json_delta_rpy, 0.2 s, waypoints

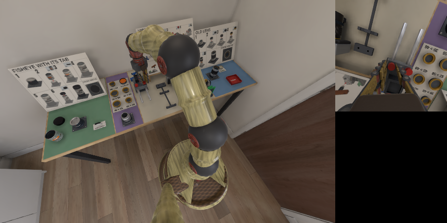R 661 136 99, 0 0 -100, -41 91 0, 29. Base. Camera 40 171 713, 46 -16 -87, -33 -94 0

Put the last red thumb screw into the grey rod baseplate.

{"arm": {"position": {"x": -1.2, "y": 0.7, "z": 2.2}, "rotation": {"roll": -0.1, "pitch": 0.1, "yaw": 1.0}, "grip": 0.27}, "base": {"forward": -0.1, "left": 0.0, "turn_left": 0.0}}
